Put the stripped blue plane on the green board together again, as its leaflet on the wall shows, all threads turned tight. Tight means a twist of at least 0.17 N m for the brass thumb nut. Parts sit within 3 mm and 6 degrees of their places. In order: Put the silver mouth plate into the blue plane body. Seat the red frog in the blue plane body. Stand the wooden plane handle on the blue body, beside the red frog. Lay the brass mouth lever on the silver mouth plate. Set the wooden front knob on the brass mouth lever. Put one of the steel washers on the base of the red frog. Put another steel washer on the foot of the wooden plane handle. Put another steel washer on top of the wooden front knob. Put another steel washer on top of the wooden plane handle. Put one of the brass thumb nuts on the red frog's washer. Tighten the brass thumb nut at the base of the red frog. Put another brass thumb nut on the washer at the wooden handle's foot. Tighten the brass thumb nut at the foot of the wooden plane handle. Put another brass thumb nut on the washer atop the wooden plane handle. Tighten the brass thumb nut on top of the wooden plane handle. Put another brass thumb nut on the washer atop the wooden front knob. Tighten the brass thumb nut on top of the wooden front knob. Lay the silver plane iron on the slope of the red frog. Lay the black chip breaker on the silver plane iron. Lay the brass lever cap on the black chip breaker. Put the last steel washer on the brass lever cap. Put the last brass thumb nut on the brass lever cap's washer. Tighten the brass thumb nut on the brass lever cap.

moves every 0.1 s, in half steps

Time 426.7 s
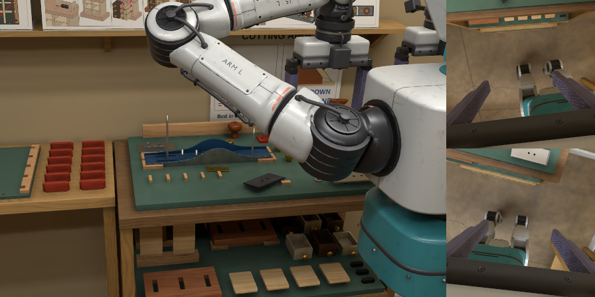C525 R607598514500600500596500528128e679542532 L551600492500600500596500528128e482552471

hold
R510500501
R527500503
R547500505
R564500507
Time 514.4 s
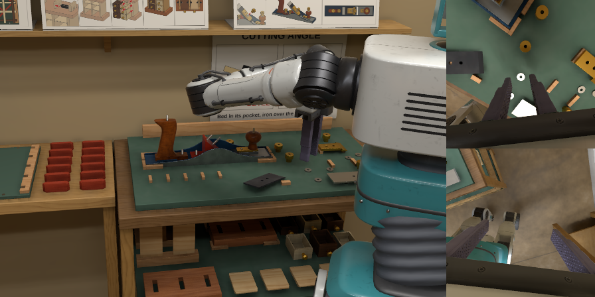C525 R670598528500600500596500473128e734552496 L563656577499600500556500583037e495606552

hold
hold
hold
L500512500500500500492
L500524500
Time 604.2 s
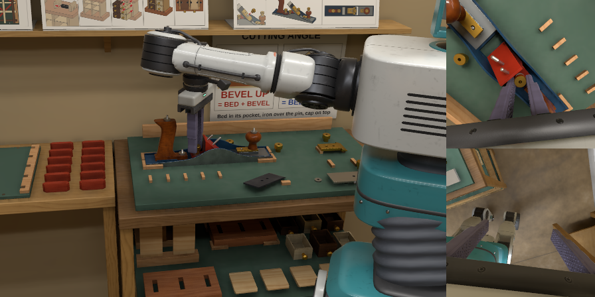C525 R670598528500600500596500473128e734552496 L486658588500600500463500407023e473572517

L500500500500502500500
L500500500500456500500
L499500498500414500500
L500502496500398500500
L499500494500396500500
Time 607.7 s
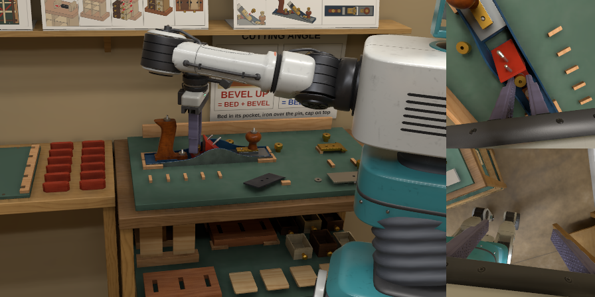C525 R670598528500600500596500473128e734552496 L486659588500600499478500402023e473572517

hold
hold
hold
L501500502500516500500
L501500502500530500510
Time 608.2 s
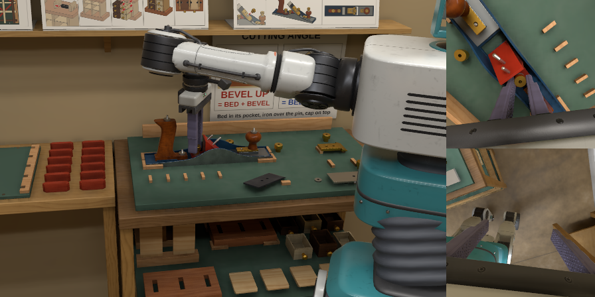C525 R670598528500600500596500473128e734552496 L486659588500600499467500405023e473572517

L501500502500522500505
L500500500500500500500
L500500500500458500500
L499500498500416500500
L500500496500398500500e499502494
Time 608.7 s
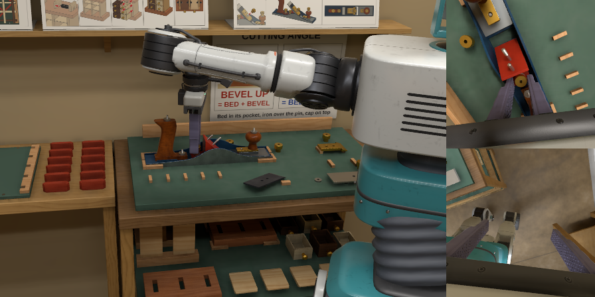C525 R670598528500600500596500473128e734552496 L486658588500600500503500400028e473571517

L501500495500396500500
L500500496500396500500
L501500497500408500485
L502500499500478500500
L499500503500554500500
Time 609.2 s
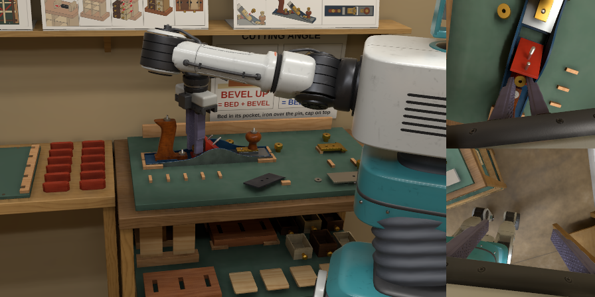C525 R670598528500600500596500473128e734552496 L486658587500600500556500417023e473571516

L498500504500586500500
L500500504500592500500
L500500504500594500500
L500500504500588500500
L499500503500554500500
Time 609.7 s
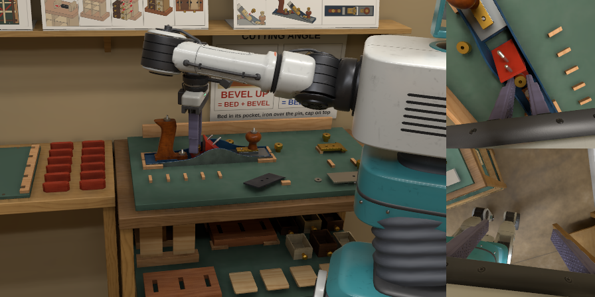C525 R670598528500600500596500473128e734552496 L486658588500600499479499402024e473572517

L499500503500520500500
hold
hold
L501500502500516500500
L501500502500530500500
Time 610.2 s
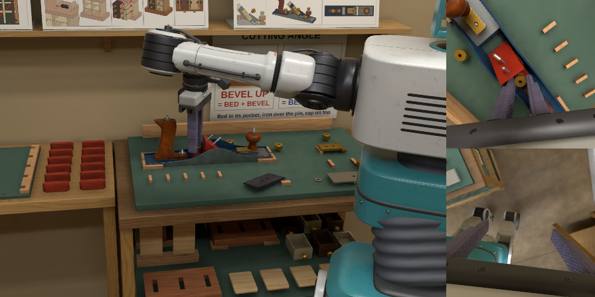C525 R670598528500600500596500473128e734552496 L486658588500600499468499405023e473572517

L501500502500522500500
hold
hold
L500500500502502499510
L500500500502502499506
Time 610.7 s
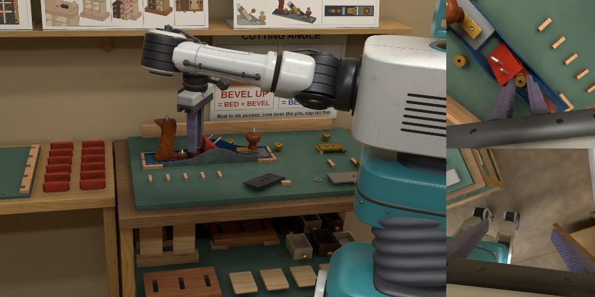C525 R670598528500600500596500473128e734552496 L486658588500600500462500407023e473572517

L500500500500502500500
hold
hold
hold
L500498500
L500480500
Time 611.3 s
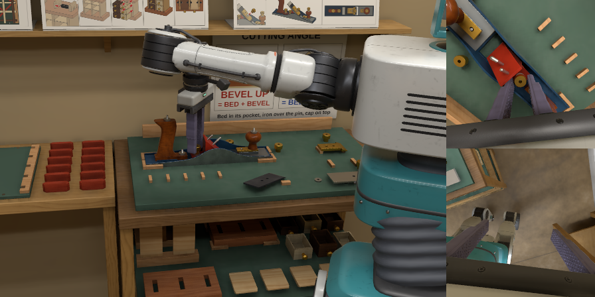C525 R670598528500600500596500473128e734552496 L486658588500600499462500408029e473572517

L500460500500498500500
L499448498e499502494
L503446498
L525456488
L549470474503500501513
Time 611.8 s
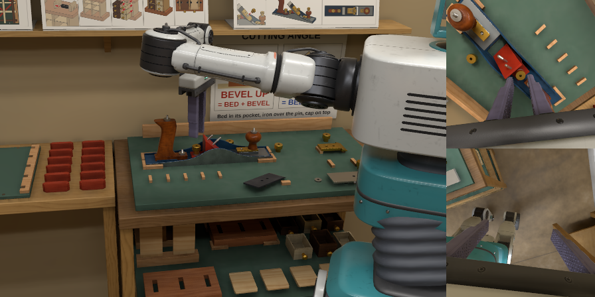C525 R670598528500600500596500473128e734552496 L489646587500600500462500407029e473571514

L571484466503506501500
L585494463503512501500
L593500465502516499500
L596502470502518499500
L597504476500518500500
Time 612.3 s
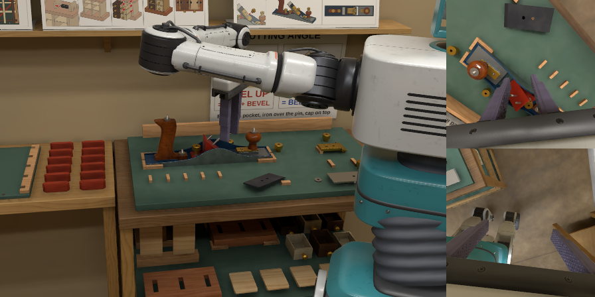C525 R670598528500600500596500473128e734552496 L512644578499600503452502412042e473569512

L597506481500518500500
L599506487499520498500
L599506491499522498500
L597506497500522500500
L599506503500522500500
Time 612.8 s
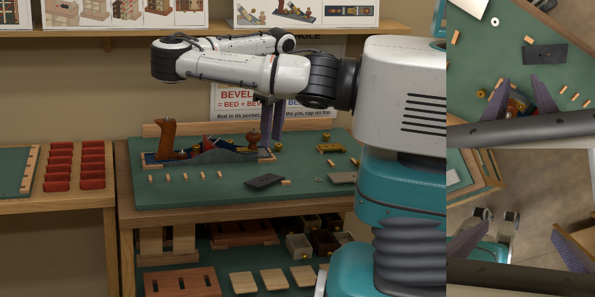C525 R670598528500600500596500473128e734552496 L539645575499600503436502423042e477580532

L600504509498522501500e554556605
L599504515497522499500e565546601
L598506517499522498500
L597508520500522500500
L595510521498520501500
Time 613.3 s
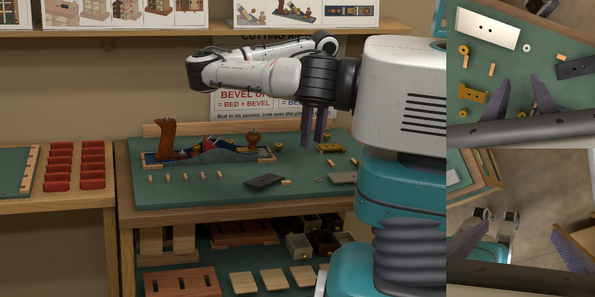C525 R670598528500600500596500473128e734552496 L566647579499600502421501439042e496594559

L596512523497520499500
L595516521499520498500
L592518516499518498500e580506546
L583520507499514498500e568492537
L570520501499510498500e556498525
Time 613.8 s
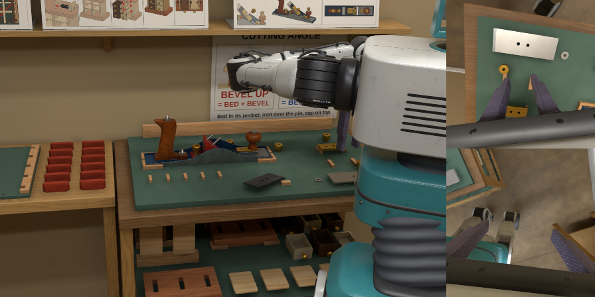C525 R670598528500600500596500473128e734552496 L592651583499600500412499453042e519597574

L552518498
L535514496
L519508496501500497500
L506502499
hold
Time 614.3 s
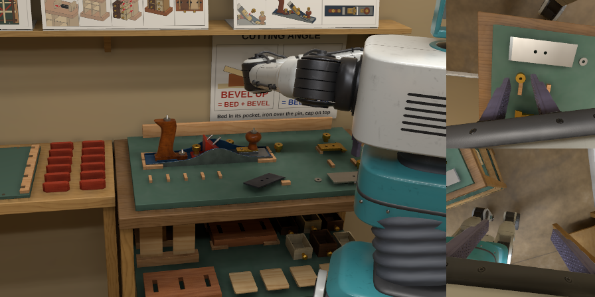C525 R670598528500600500596500473128e734552496 L600654583500600499411500455042e527599576

hold
L498510501500500500492
L499520503
L499528503
L499532503
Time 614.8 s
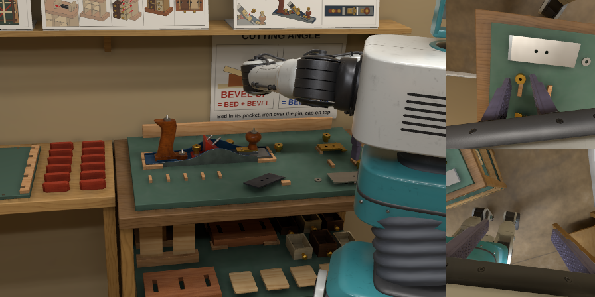C525 R670598528500600500596500473128e734552496 L600658583500600499411500455034e526601575

L500528500
L500522500
L500516500
L500508500
hold
